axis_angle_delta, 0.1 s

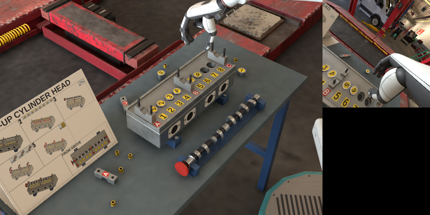R 643 -244 249, 1 -1 -100, 85 -52 2, 52, tips 21 30 176, 34 103 178, 8 103 178, -14 59 91, -30 56 83. Base. Camera 690 1104 1178, 5 -73 -68, -100 -7 0

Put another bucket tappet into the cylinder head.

position: 0.0 -4.0 0.8; rotation: 0.00 0.01 1.00 5.2; gripper: 5.2; thumb: 0.0 0.0 0.0; index: 0.0 0.0 0.0; middle: 0.0 0.0 0.0; ring: 0.0 -0.1 0.2; little: 0.1 -0.1 0.1
base: 0.0 0.0 0.0
